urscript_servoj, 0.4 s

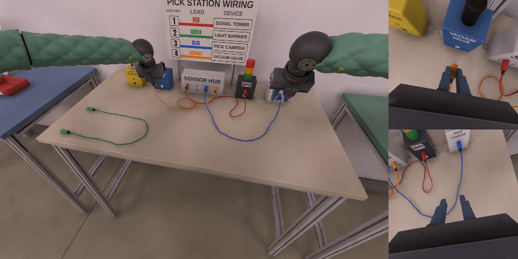R joints 118 69 -114 132 -108 81 -98, 650 -353 1035, 42 -14 -90, -31 -95 0, 32. L joints 101 32 -110 89 -100 58 -131, 955 111 939, 42 -9 -90, -22 -98 0, 14. Torso joints 619. Camera 145 -9 1383, 72 -6 -69, -9 -100 0
servoj([2.0571, 1.2118, -1.9824, 2.3044, -1.8763, 1.4115, -1.7174]) # right
rq_move(182) # right
servoj([1.7617, 0.5631, -1.9193, 1.5449, -1.7394, 1.0093, -2.2891]) # left
rq_move(222) # left
set_torso([0.619])

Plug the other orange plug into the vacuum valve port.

servoj([2.0578, 1.2122, -1.9821, 2.3060, -1.8764, 1.4124, -1.7166]) # right
servoj([1.7223, 0.5390, -1.9101, 1.4782, -1.7220, 0.9666, -2.4046]) # left
rq_move(255) # left
